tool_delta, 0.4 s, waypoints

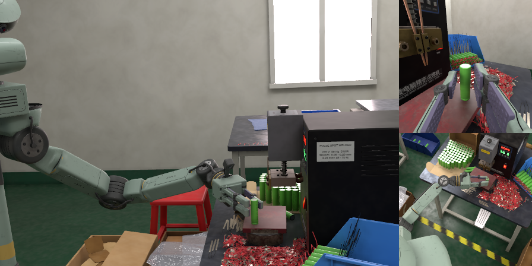R 110 437 1135, 41 8 -91, -91 0 -41, 28. Camera 529, -1 21 98, 100 6 0

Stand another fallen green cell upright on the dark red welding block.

R502501493500497500501
